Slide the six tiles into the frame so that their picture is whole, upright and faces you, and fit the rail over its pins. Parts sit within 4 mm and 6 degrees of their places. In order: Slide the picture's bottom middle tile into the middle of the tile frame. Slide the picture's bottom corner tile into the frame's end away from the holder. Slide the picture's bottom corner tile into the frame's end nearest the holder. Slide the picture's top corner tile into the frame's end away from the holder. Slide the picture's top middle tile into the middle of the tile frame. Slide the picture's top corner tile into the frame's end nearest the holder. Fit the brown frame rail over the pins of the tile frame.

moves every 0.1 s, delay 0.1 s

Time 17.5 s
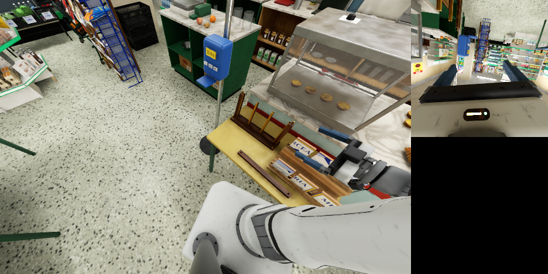C558 R583600307443529577426524437110e555513246

R500500500
hold
hold
hold
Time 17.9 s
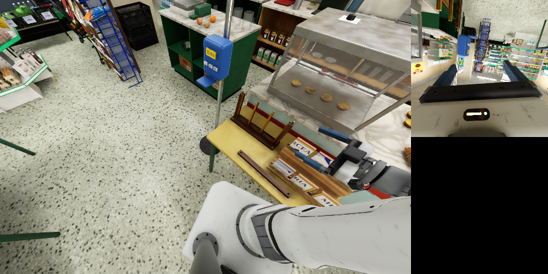C558 R582600307443529577426524437110e555513246

R502505501500496495460 B500500500
R504511501499491488460
R507518503499486482460
R508522502499482478460
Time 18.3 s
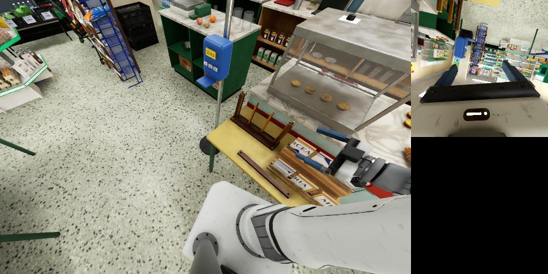C558 R584604307440538571437533429097e558514247

R509524502500478476460
R510524503500477475460
R510523503501476476460
R510523502502475477462
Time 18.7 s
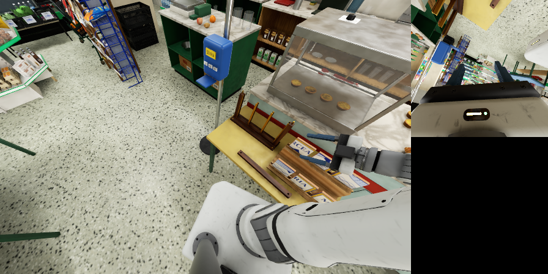C558 R587613308437558552476549416061e563514251

R511523502503474478500
R511523502503474479500
R510521502504474480500
R510521502504473481500
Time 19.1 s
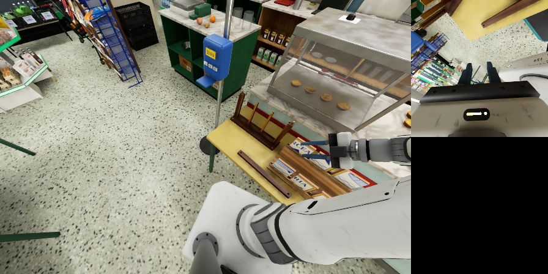C558 R591622309441574533522554419032e568516255

R511521502504472482500
R511522502504472482500
R511522503505471483500
R511521503505471484500
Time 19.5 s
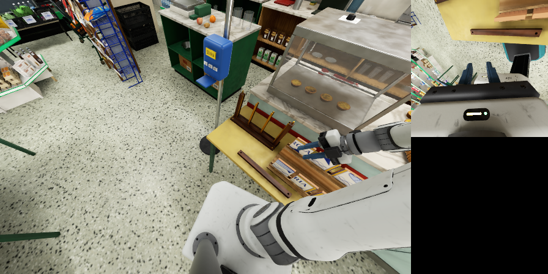C558 R596631310451585516563548440032e570517260

R511521503505470485500
R511521503504470485500
R511522503504470486500
R511522504504470486500
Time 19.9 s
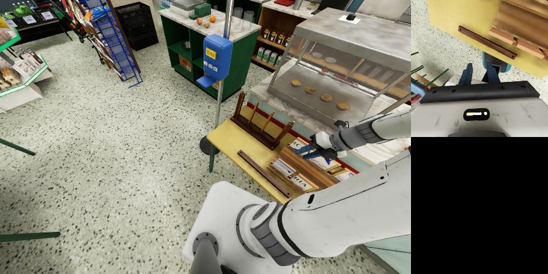C558 R600640311464593504590536475032e573518265

R511523504505469487500
R511523504505469487500
R511524504504469488500
R511524505503469488500
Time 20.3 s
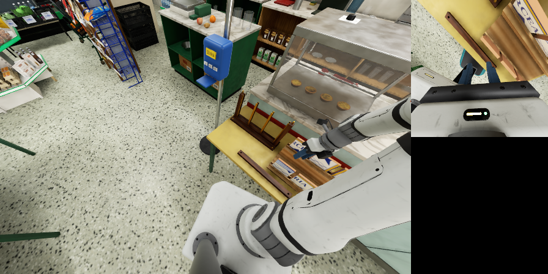C558 R604649313480598499596519519032e574520270

R511524505503468489500
R511526505504469489500
R510531504503471490500
R508535504503475492500
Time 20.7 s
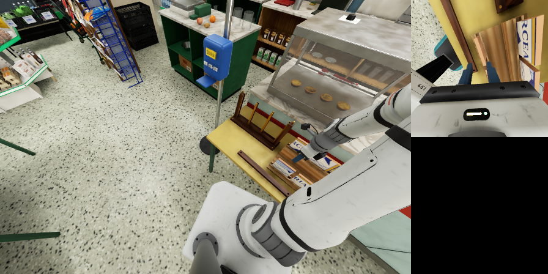C558 R609660314496600499581504558032e578523277

R505531503502485495500
R502524501501494498500
R500514500
R500507500
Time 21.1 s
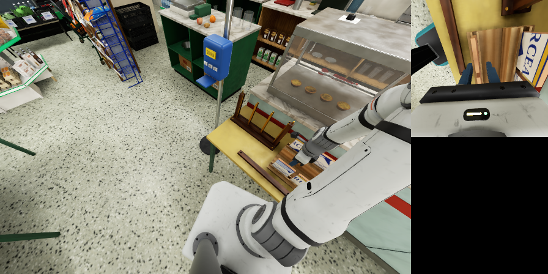C558 R610671315500600500572500569032e583528284

R500503500
hold
hold
hold
R499506497
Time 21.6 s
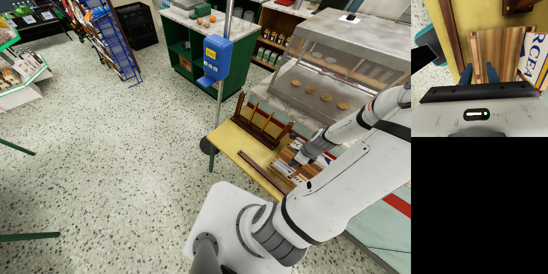C558 R610671315500600500573500569032e584529284

R498513494
R497519493
R498520495
R499519497
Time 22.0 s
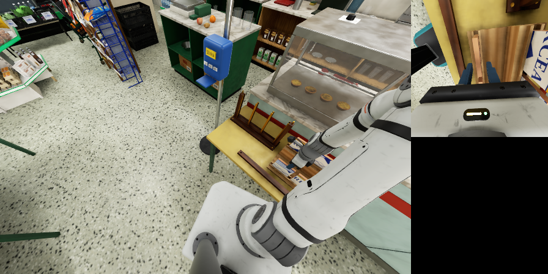C558 R609678313500600500573500569032e587532288

R499516499
R500509500
hold
hold
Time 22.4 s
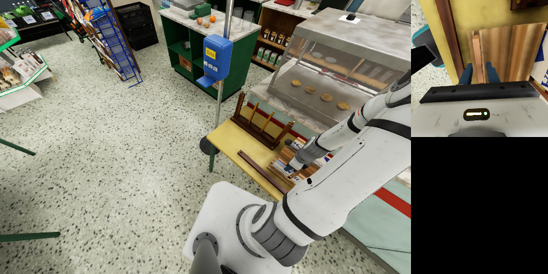C558 R609682313500600500573500569032e590535290

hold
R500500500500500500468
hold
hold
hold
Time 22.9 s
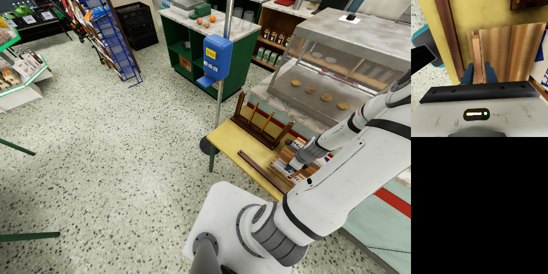C558 R609682313500600500573500569017e590535290

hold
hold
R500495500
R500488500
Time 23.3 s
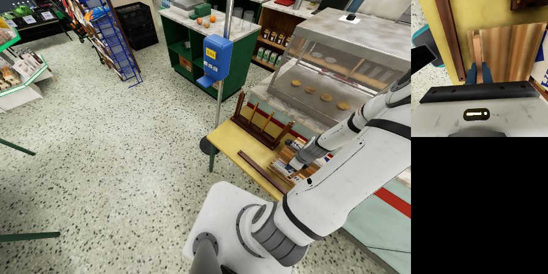C558 R609682312500600500573500569011e590535290

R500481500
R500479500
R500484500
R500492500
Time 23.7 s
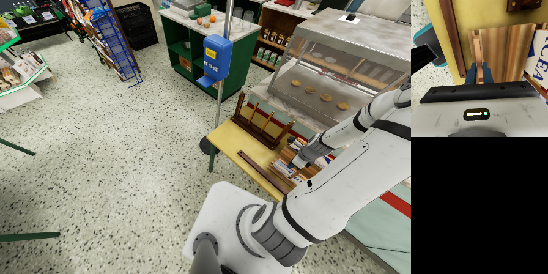C558 R609675313500600500573500569013e586531286

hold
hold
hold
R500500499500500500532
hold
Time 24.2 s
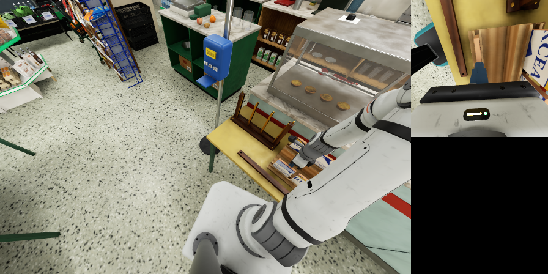C558 R609674313500600500573500569000e585530285

hold
hold
hold
hold
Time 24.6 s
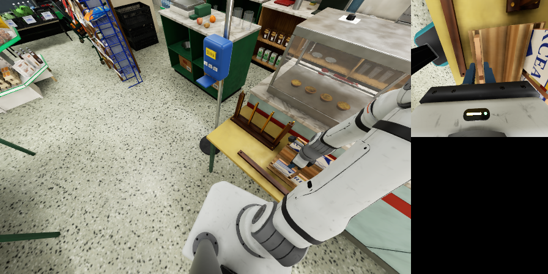C558 R609674312500600500573500569028e585530285

hold
hold
R500498500
R499496501
R499494501
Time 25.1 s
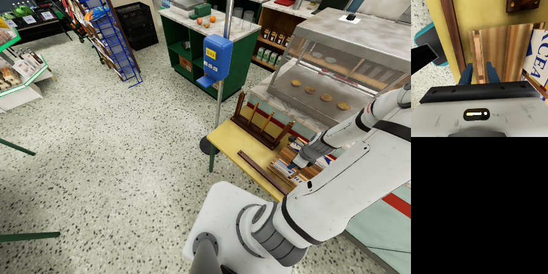C558 R609673313500600500573500569032e585529285

R500495500
R500496500
R500498500
hold
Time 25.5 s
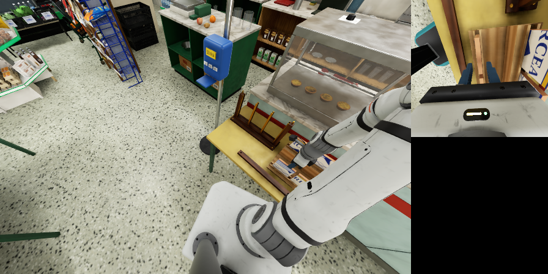C558 R609672313500600500573500569032e584528284

hold
R501506499
R501513499
R501518500
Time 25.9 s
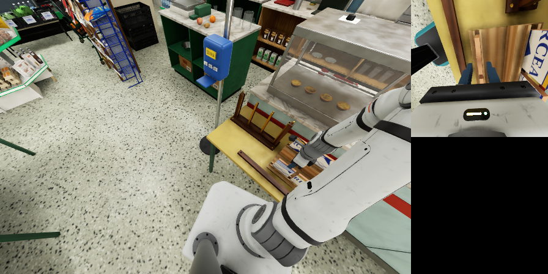C558 R609674313500600500573500569032e585530285

R501519500
R500518500
R500515499
R500509500
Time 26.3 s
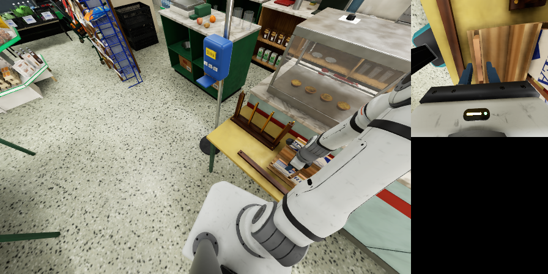C558 R609681312500600500573500569032e590534290

hold
hold
hold
R500499500500500500468
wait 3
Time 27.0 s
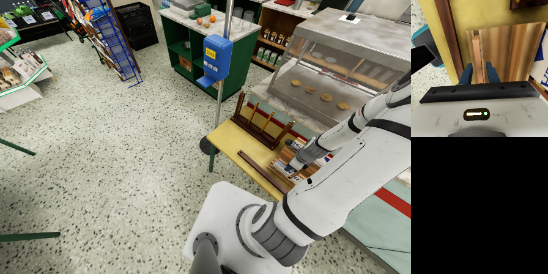C558 R609682313500600500573500569032e590535290

hold
hold
hold
hold
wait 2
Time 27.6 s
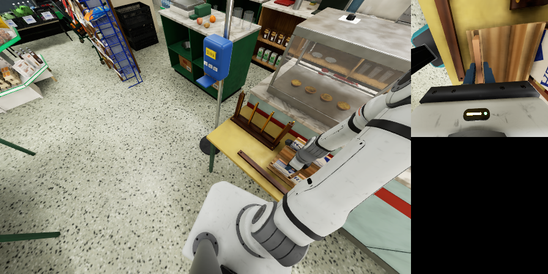C558 R609682313500600500573500569012e590535290

R500500500
hold
R500496500
R500488500
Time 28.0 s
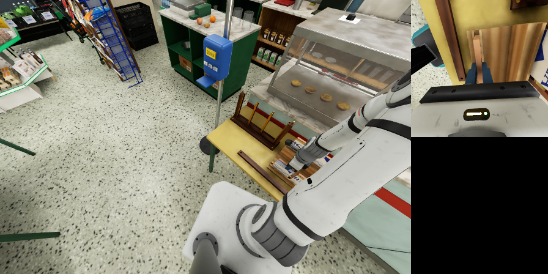C558 R609682312500600500573500569011e590534290

R500481500
R500478500
R500483500
R500491500
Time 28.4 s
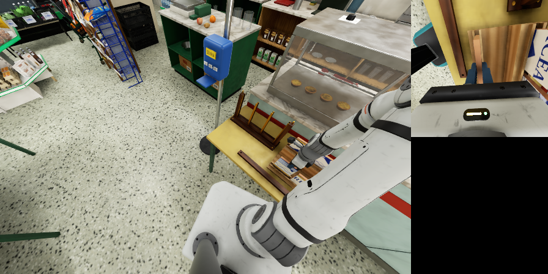C558 R609674313500600500573500569011e586530285

hold
hold
R500487502
R498475506
R494464518
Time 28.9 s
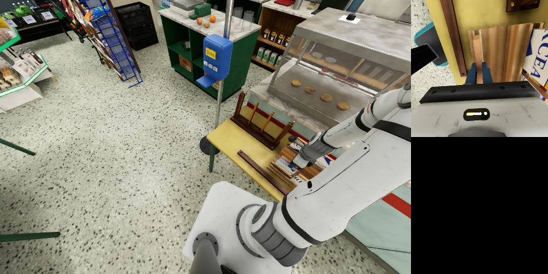C558 R609671313500600500573500569011e582527282

R490463531
R488464543
R486466547
R485466548
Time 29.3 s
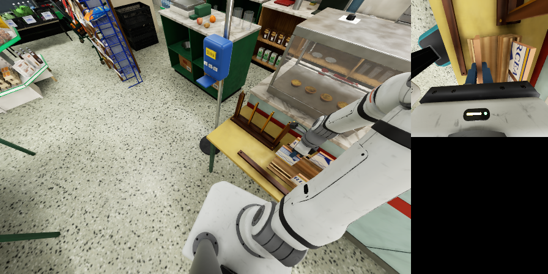C558 R605657326500600500573500569011e573523281

R485467548
R486467548
R486467548
R486467548
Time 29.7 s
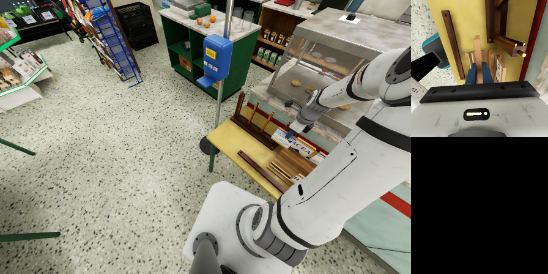C558 R600646343500600500572500569011e569523283

R485467548
R486467547
R486467547
R486467547
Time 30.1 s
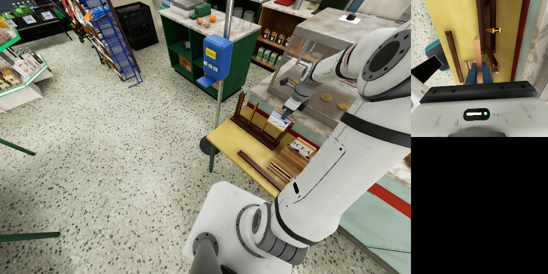C558 R594633362500600500572500569011e566525288

R486468548
R486474547
R487483543
R491499528
